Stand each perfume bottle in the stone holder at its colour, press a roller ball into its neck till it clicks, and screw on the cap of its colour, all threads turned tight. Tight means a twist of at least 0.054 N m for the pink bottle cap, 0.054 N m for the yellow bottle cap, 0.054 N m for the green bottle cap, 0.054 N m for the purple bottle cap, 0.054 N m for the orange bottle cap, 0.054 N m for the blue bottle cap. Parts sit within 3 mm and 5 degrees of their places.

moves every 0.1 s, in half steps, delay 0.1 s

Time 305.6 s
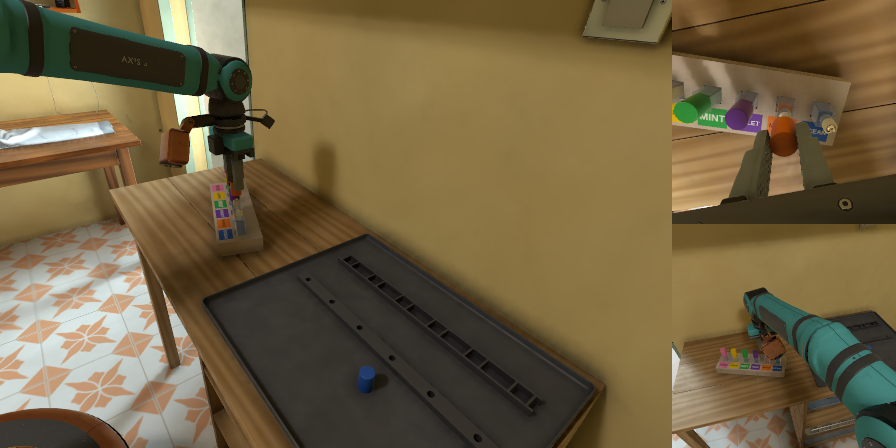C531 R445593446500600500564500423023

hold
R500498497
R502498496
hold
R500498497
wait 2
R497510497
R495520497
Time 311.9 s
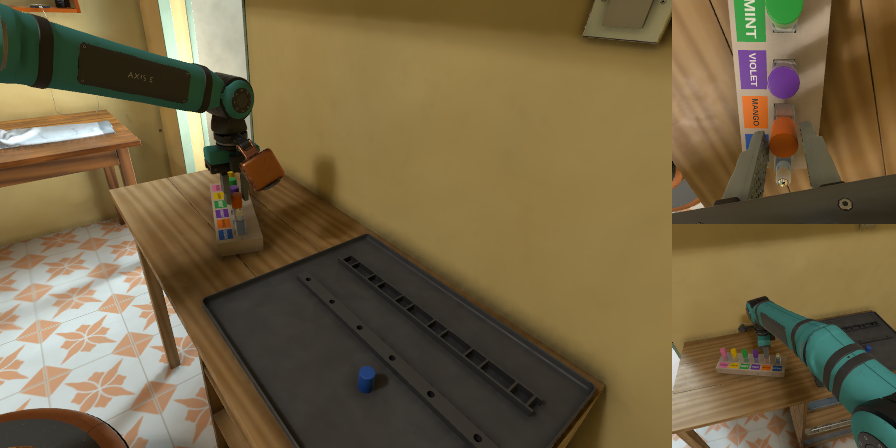C531 R445601445500600500579501561030

R499498498502354499500
R499498498500354500500
R499498498500354500500
R499496498500354500500
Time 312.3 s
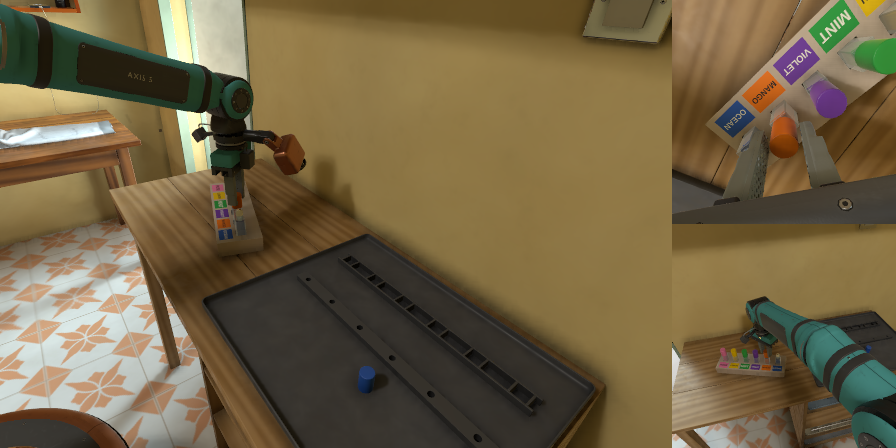C531 R445601445500600500510500599030

R499496498500354500500
R499496498501352502500
R500498497501354502500
R500498497501354502500
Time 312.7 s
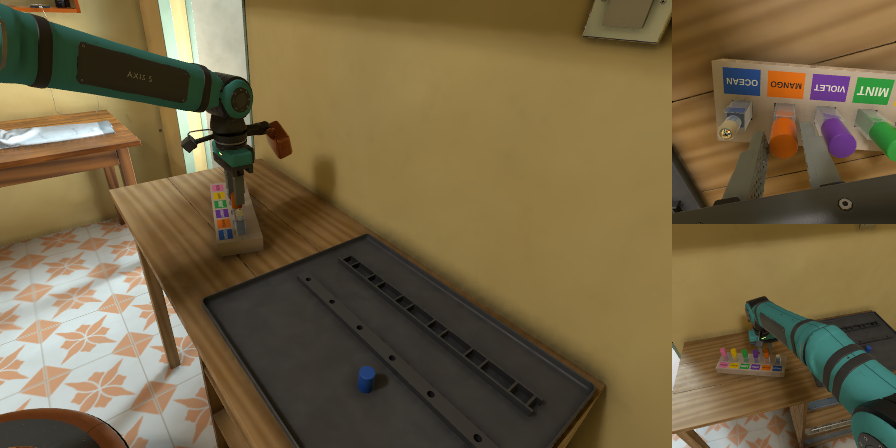C531 R445601446500600499434501575030

R500498497503354500500
R499498498501354502500
R499498498500354500500
R499498498500354500500
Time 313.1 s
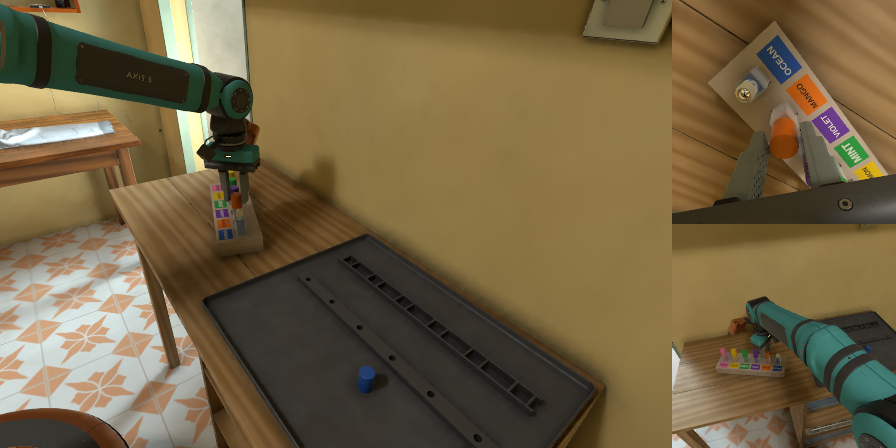C531 R445601445500600500400500504030

R499498498500354500500
R499496498500354500500
R500498500500354500500
R500498500498354501500
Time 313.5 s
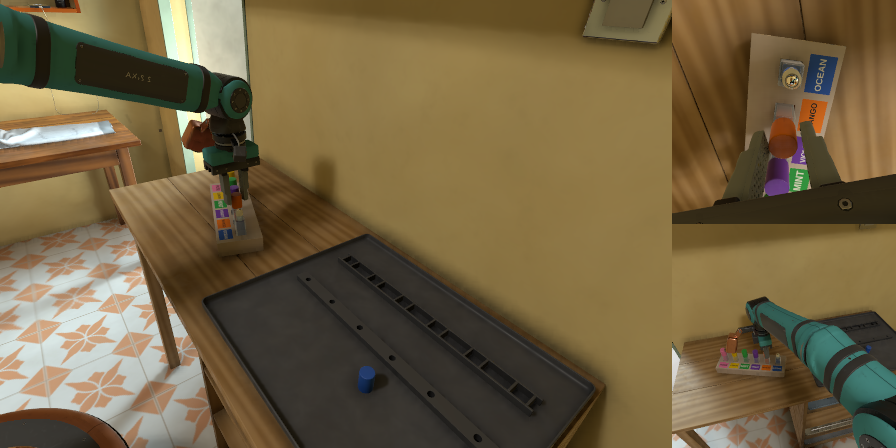C531 R445601445501600500428501430030

R500498497498354501500
R500498497498354501500
R499498498500358500500
R499498498500368500500
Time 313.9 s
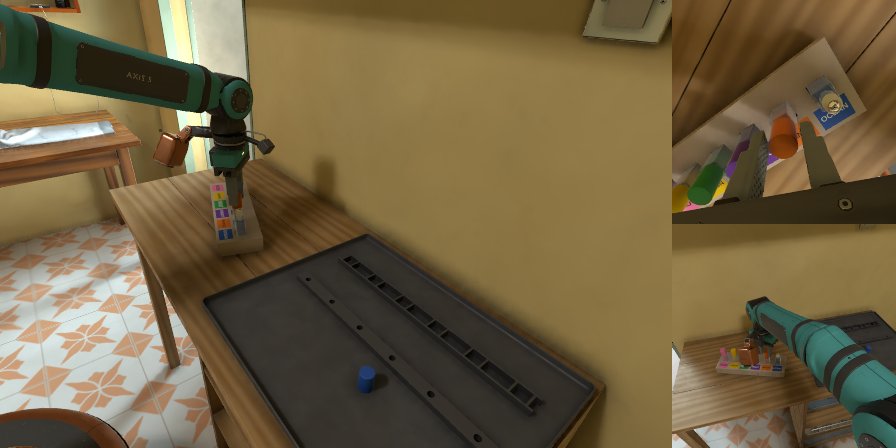C531 R445601445500600500502500400030

R499498498500390500500
R499496498500418500490
R499496498500448500500
R499496498500472500500
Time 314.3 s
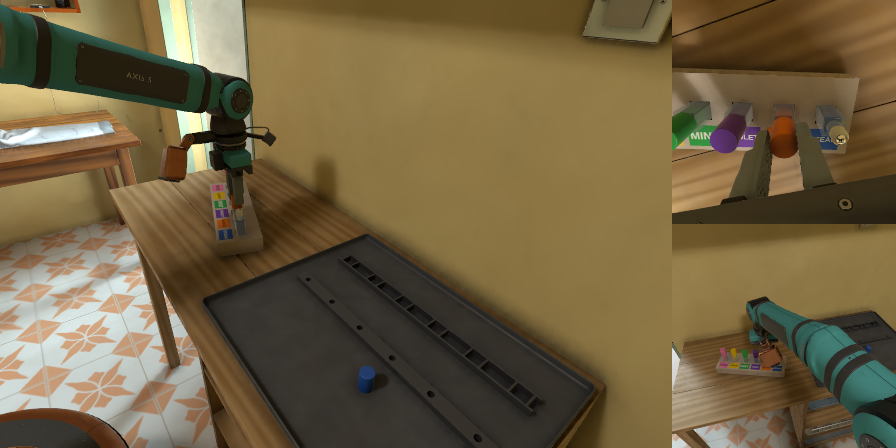C531 R445601445500600500558500418023

R499498498500488500495
hold
R499498498500500500500
hold
hold
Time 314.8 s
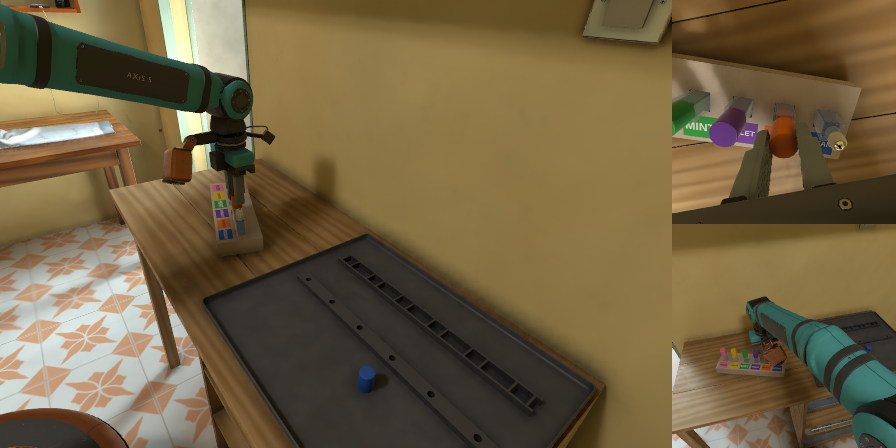C531 R445601445500600500564500423023

R499498498500546500500
R499498498500592500500
R499498498500628500500
R500498500500640500500
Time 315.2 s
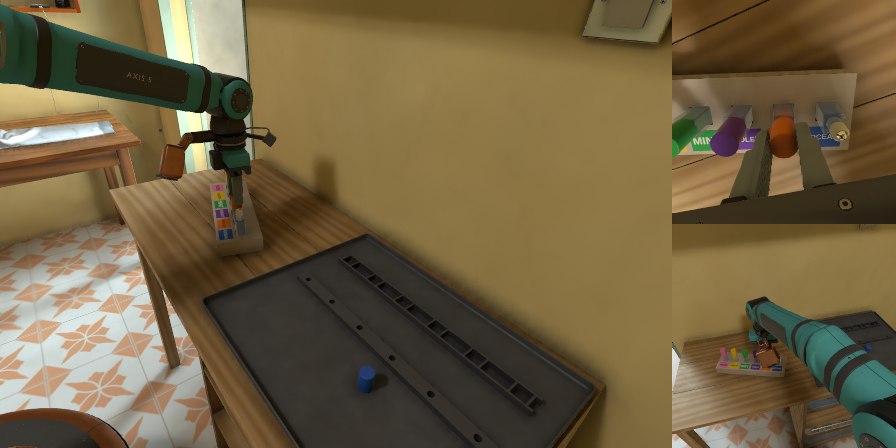C531 R445601445500600500540500408023

R500498500500644500500
R499498498502646499500
R500498497502646499500
R500498497502646499500
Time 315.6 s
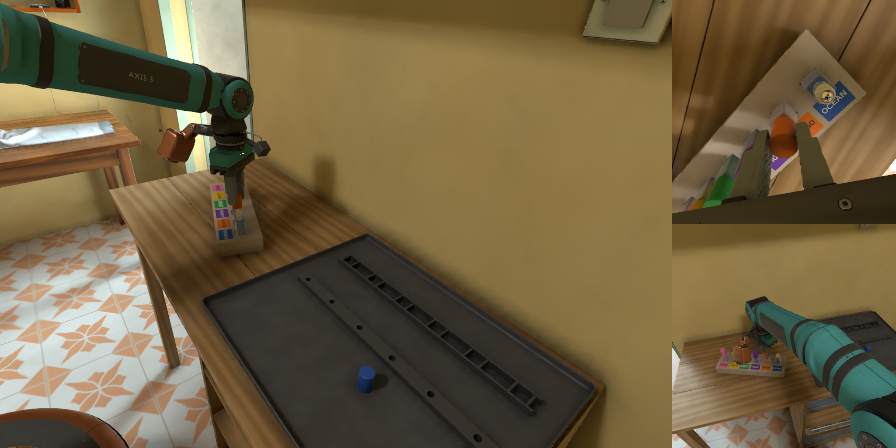C531 R445601446500600499462499407023

R500498497502646499500
R499498498502646499500
R499498498502646499500
R499498498502646499500
